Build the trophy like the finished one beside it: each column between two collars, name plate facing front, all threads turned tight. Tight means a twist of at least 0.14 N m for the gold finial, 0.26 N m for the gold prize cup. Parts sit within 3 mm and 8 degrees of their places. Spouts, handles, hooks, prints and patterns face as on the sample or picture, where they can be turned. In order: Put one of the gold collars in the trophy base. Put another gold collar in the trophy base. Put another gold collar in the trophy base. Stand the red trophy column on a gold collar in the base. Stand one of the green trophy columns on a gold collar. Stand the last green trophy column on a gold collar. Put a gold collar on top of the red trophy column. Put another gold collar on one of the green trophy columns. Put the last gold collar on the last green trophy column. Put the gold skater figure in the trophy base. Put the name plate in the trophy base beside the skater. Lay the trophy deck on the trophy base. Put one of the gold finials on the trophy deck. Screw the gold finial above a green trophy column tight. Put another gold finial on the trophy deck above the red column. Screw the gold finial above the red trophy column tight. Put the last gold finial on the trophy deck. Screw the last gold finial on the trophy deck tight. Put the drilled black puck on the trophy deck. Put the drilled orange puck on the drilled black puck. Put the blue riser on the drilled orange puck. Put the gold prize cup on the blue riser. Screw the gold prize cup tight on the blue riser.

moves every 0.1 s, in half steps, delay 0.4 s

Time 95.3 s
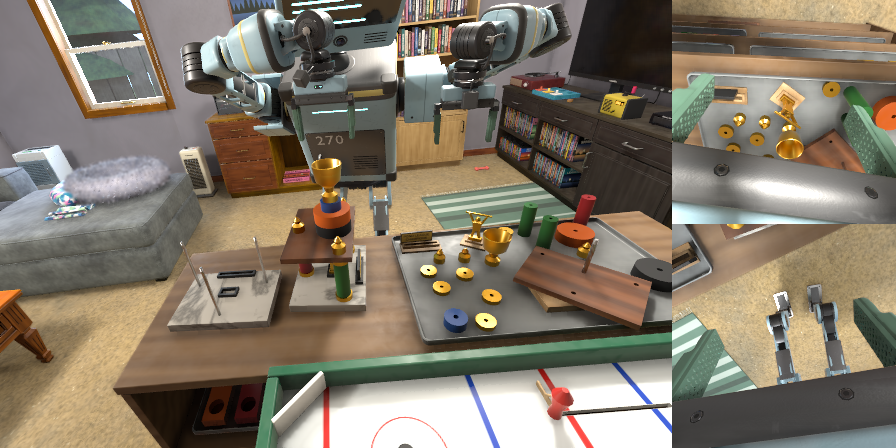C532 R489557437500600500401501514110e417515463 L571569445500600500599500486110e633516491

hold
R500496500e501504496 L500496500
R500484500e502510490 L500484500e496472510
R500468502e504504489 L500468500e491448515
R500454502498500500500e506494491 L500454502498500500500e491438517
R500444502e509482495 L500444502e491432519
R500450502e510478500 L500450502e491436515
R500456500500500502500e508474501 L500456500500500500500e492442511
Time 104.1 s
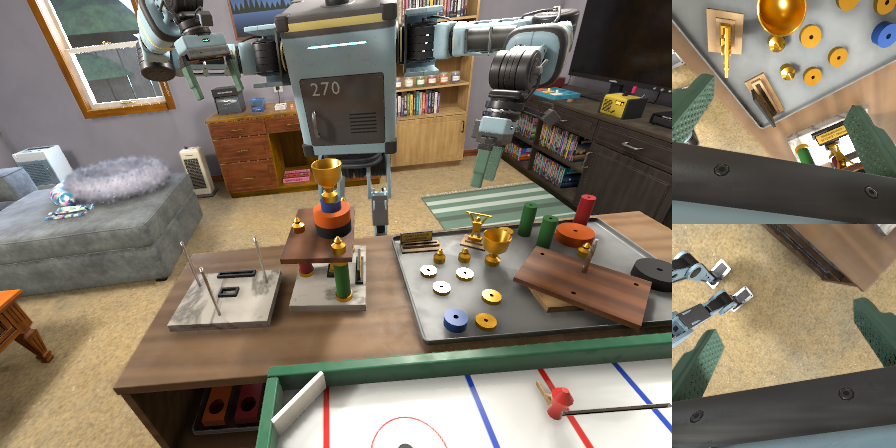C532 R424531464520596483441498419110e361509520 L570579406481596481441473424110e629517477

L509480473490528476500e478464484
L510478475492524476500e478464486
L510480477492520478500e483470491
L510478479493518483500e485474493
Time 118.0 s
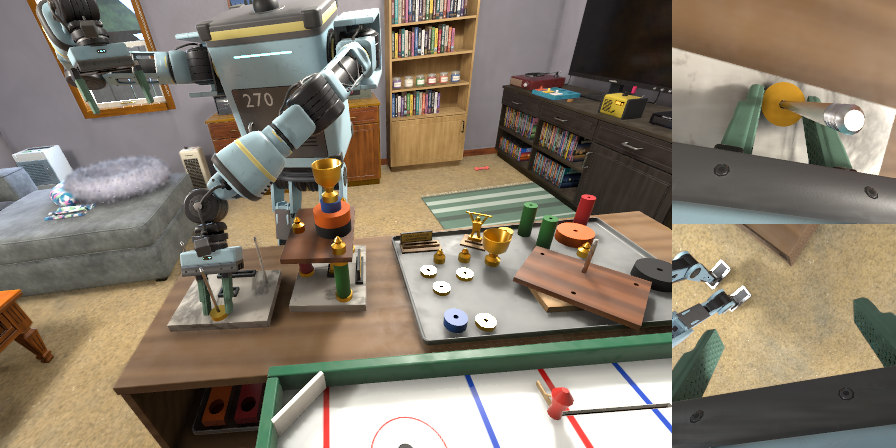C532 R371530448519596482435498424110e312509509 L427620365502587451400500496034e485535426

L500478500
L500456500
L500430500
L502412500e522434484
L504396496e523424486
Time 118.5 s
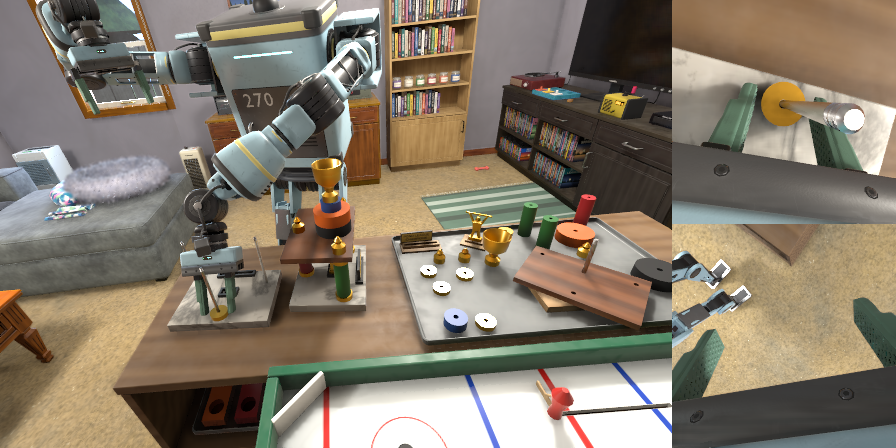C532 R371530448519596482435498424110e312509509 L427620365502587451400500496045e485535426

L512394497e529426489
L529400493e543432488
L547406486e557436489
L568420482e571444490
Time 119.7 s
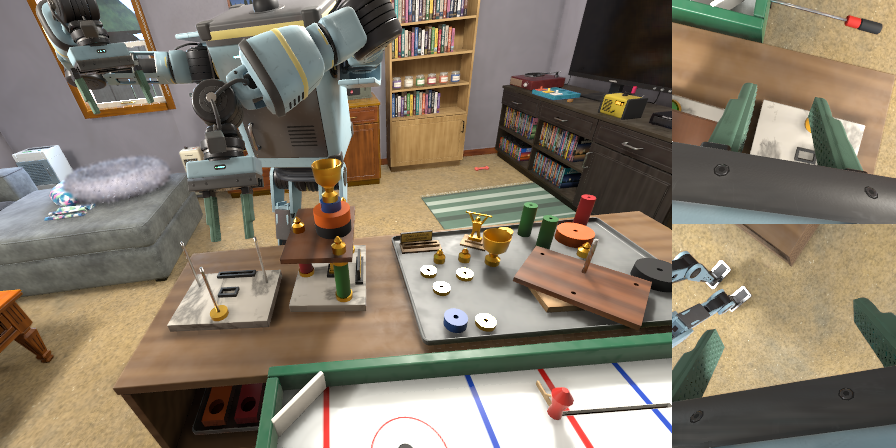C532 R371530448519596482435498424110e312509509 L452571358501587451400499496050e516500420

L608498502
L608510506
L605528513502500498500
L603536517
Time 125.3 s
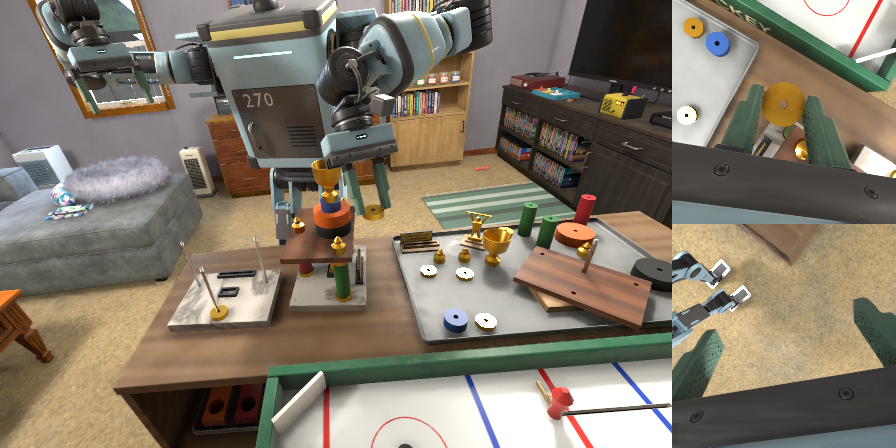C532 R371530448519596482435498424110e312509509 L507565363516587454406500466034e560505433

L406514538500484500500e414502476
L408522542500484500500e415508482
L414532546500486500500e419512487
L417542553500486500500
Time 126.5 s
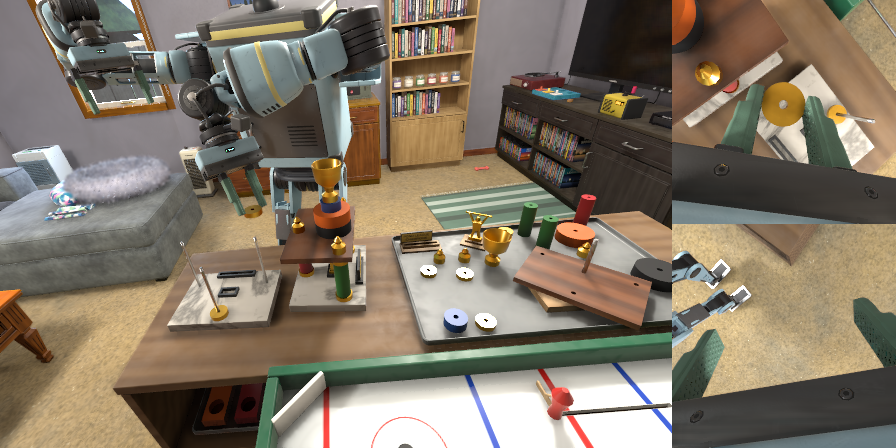C532 R370530448519596482435498424110e312509509 L451575385531587462423500437034e508509419

hold
hold
L500512500
L500522500
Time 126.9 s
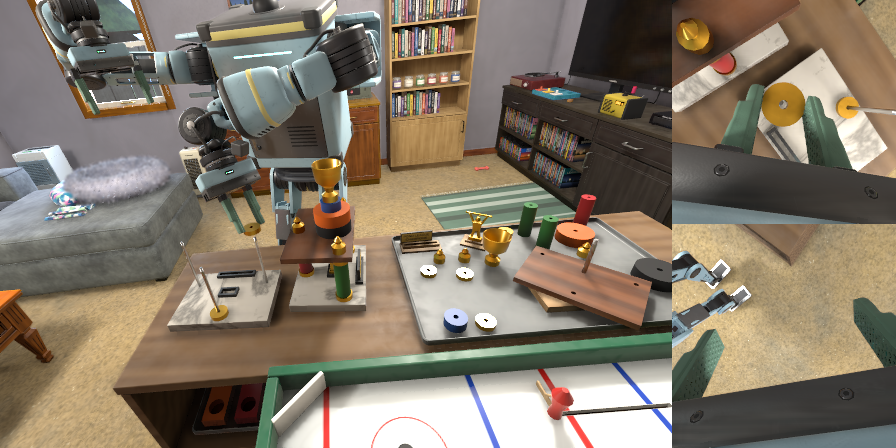C532 R371531448519596482435498424110e312509509 L448585388533587464426500433034e503515419

L500526500
L500520500
L500518500
L500518500
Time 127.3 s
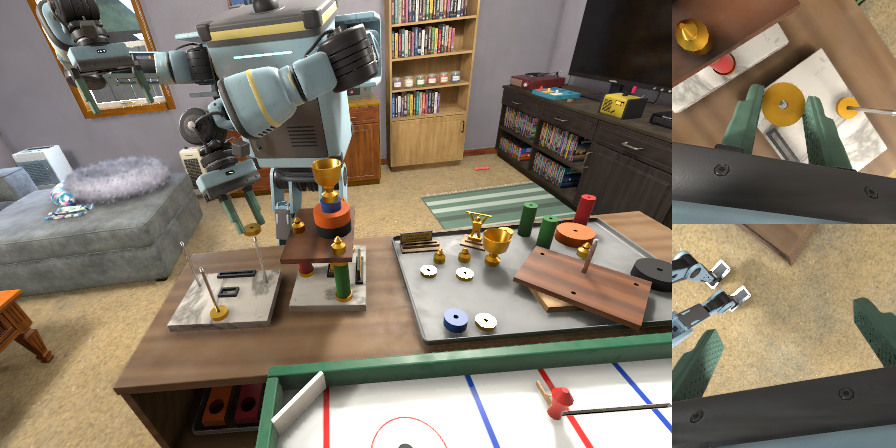C532 R371530448519596482435498424110e312509509 L448586388532587464426500433034e503515419

hold
L500504500
hold
hold
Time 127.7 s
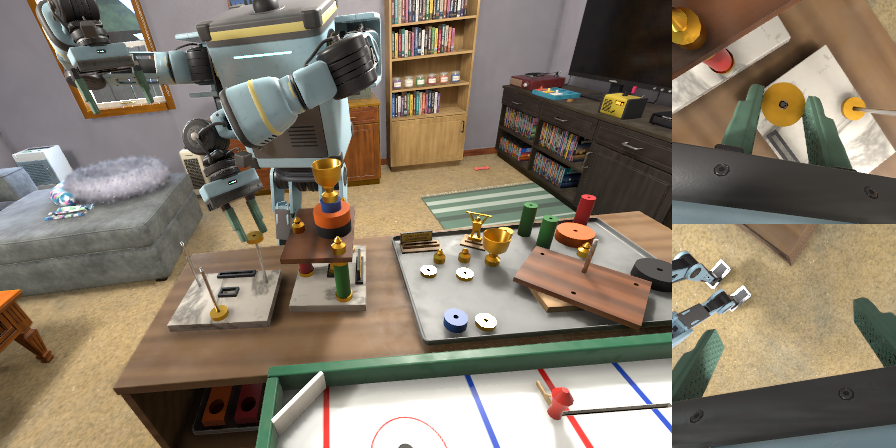C532 R371530448519596482435498424110e312509509 L448590388532587464426500433034e502518419

L500522500
L500544500
L500568500
L500580500e483544509
L500586500e481546510
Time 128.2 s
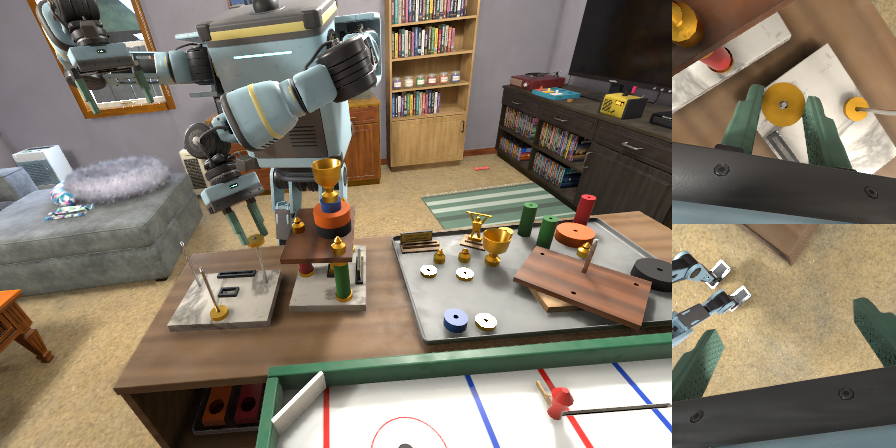C532 R371530448519596482435498424110e312509509 L448592388532587464426500433034e502519419

L500580500e481546510
L500566502
L500542500
L500518500
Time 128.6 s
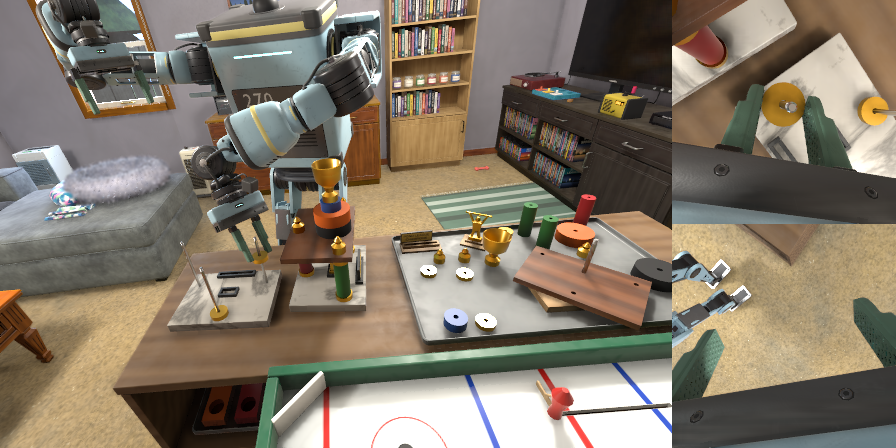C532 R371530448519596482435498424110e312509509 L448605388533587464426500433034e500527420

hold
L500500500
hold
L500500500500500500512
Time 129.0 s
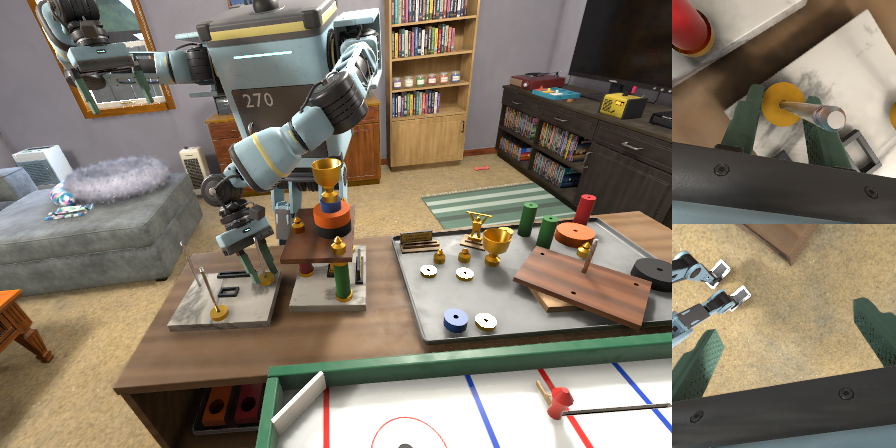C532 R371530448519596482435498424110e312509509 L448619387533587463426500433034e497535422

L500500500
hold
hold
L500496500
L500480500
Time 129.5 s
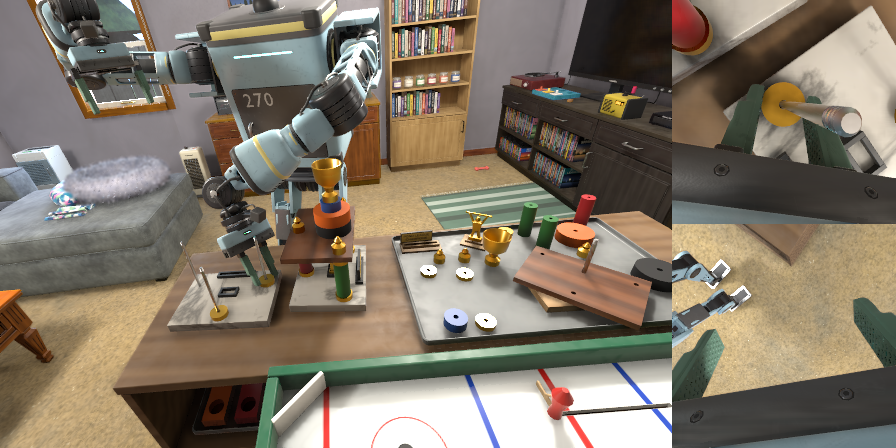C532 R371530448519596482435498424110e312509509 L448620388533587463426500433035e497536423

L500456500
L500428500
L500408500
L502396498e517434489
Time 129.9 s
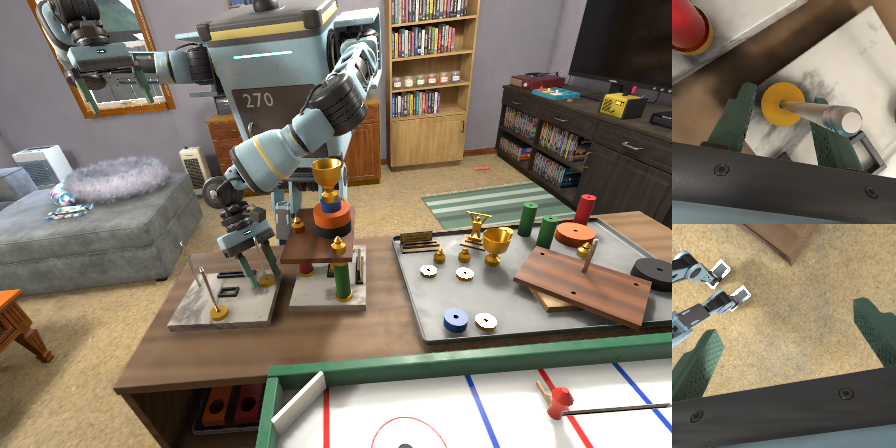C532 R371530448519596482435498424110e312509509 L448620388533587463425500433046e497535423

L504394498e517430491
L513392491500502500500
L524398484500506500500
L541404470500508498500
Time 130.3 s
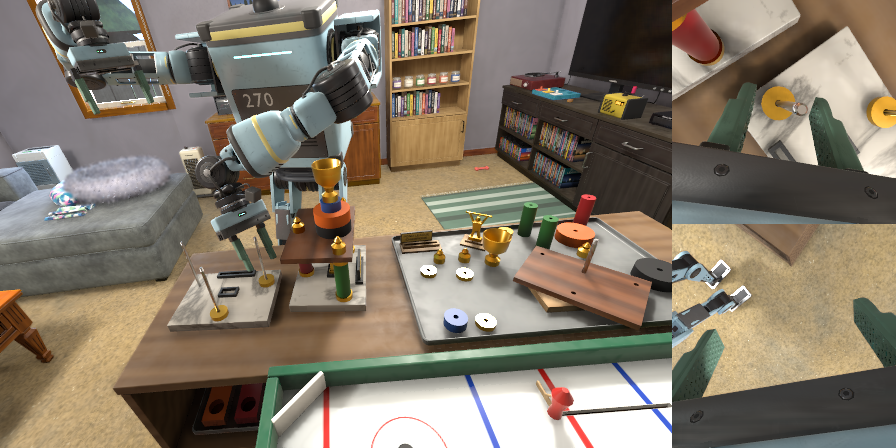C532 R371530448519596482435498424110e312509509 L448606388532587463425499433046e500527420

L556416461500512498500
L567430452500514500500
L575444446500516500504e578464509
L581456445500518500500e581472513
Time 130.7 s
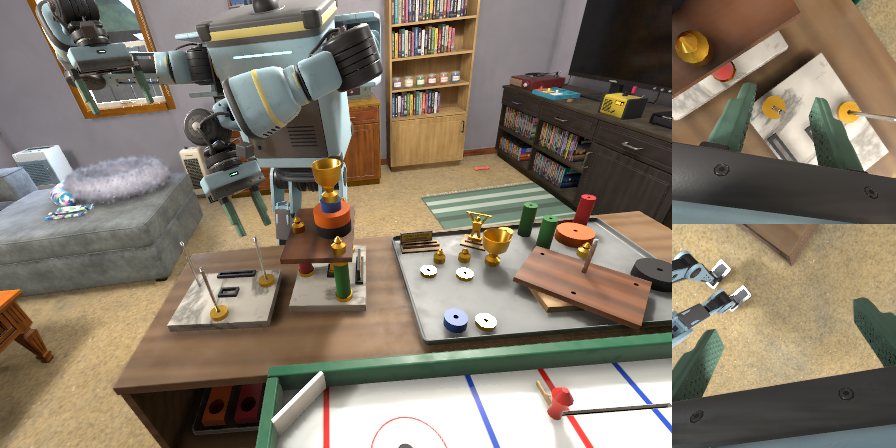C532 R370530448519596482435498424110e312509509 L451583386531587462424499435046e507513419

L587462446500520500500e585480516
L593472450500522500500e587490520
L596478454500522500500e590496526
L600486465500524500500e591500532
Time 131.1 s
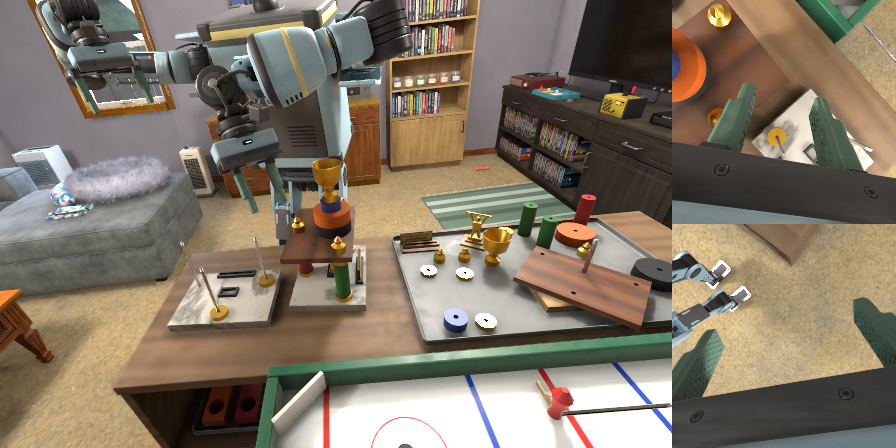C532 R371530448519596482435498424110e312509509 L464567376528587460418500443047e522504420

L602502477500526498500e595508539
L603514491500528500500
L602526503500528500500
L597544519500526500500
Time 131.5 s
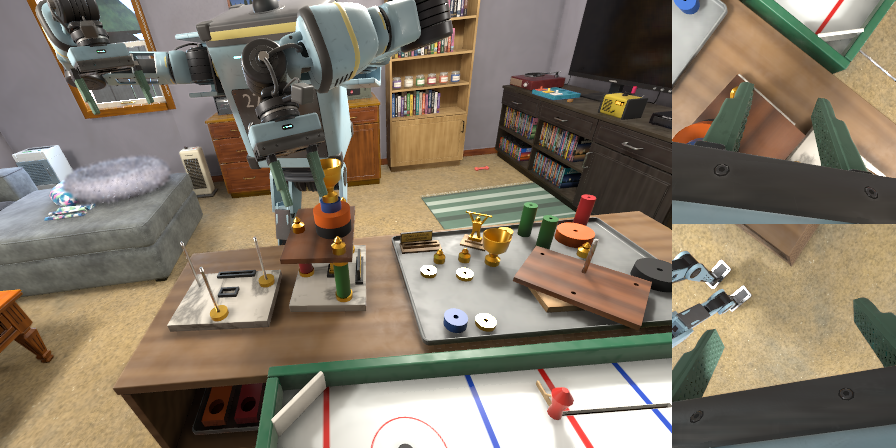C532 R371530448519596481435498424110e312509509 L484560365521587456410499457050e541501424

L587552532500524500500
L577558541500524500500
L570566548500522500500
L563572556500520500500
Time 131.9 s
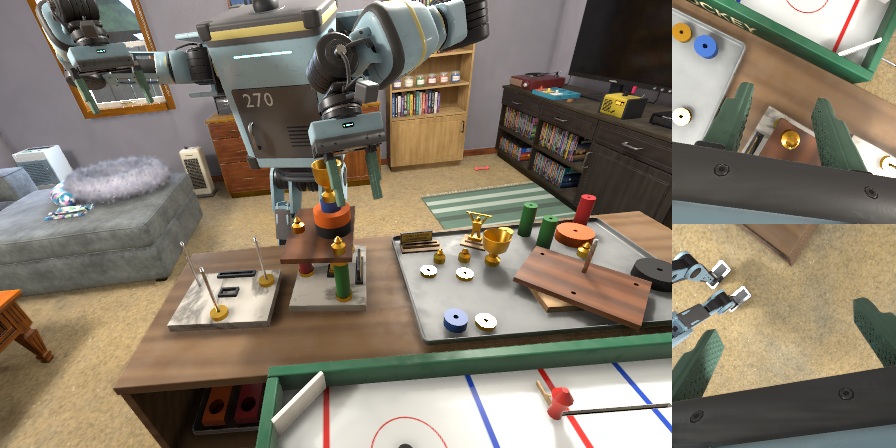C532 R371530448519596482435498424110e312509509 L506563363512587453403500476050e562505434

L557572559500520500500
L553574559500518500500
L549576559500516500500
L544584552500514500500
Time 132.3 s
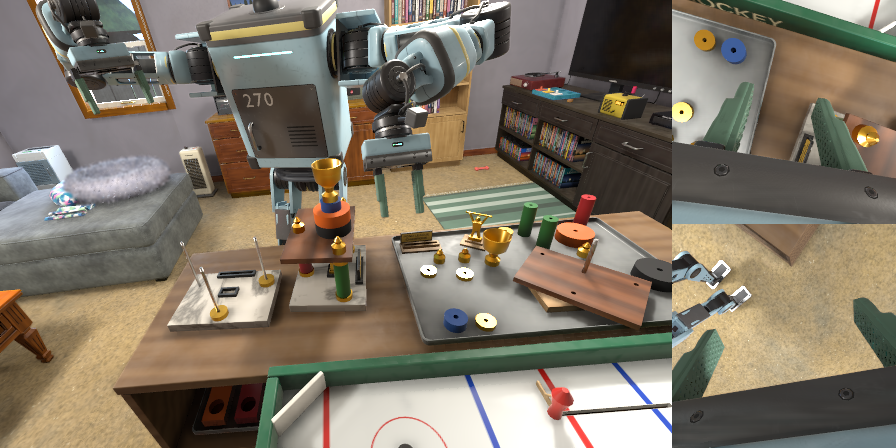C532 R371530448519596482435498424110e312509509 L524575371503587451400500493050e578512448

L534592541500512500500
L522598526502508498500
L511594513502504500500e486512475
L504574502500502500500
